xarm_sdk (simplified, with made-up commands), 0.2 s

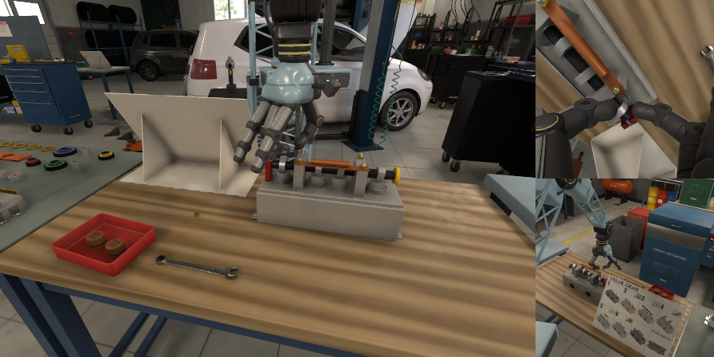R 710 -163 186, 0 2 -100, 46 -89 -2, 18, tips 0 -22 158, 30 116 164, 0 19 161, -30 116 164. Base. Camera 1221 -312 394, -87 16 -47, 18 98 0
arm.set_servo_cartesian([710.0, -163.0, 185.6, -178.8, -0.5, 27.5])
arm.set_gripper_position(98)
arm.move_thumb(0.0, -21.6, 158.0)
arm.move_index(30.3, 115.9, 164.4)
arm.move_middle(0.0, 19.2, 160.7)
arm.move_ring(-30.3, 116.1, 164.0)
base.move(0.0, 0.0, 0.0)

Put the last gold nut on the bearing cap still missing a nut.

arm.set_servo_cartesian([701.5, -195.5, 180.5, -178.8, -0.5, 22.0])
arm.set_gripper_position(102)
arm.move_thumb(0.0, -22.0, 157.7)
arm.move_index(30.3, 123.9, 158.1)
arm.move_middle(0.0, 19.5, 160.6)
arm.move_ring(-30.3, 123.5, 158.2)
base.move(0.2, 0.0, 0.0)
